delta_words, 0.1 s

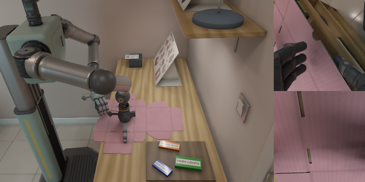R -92 903 918, 3 100 -3, 4 3 100, 126, tips 0 -97 131, 23 106 126, 0 106 126, -23 106 126. L -252 889 1063, 29 75 -60, -50 65 57, 46, tips 0 33 145, 23 -30 147, 0 -31 147, -23 -31 147. Base. Camera 903, -2 57 82, 100 4 0

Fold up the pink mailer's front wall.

R down 10 near 2 tipnear 1t500512507i500488510m500494505r500497503 L right 10 up 24 ccw 1 tipleft 1 close 1t500500500i500500500m500501500r500501500 B500500500
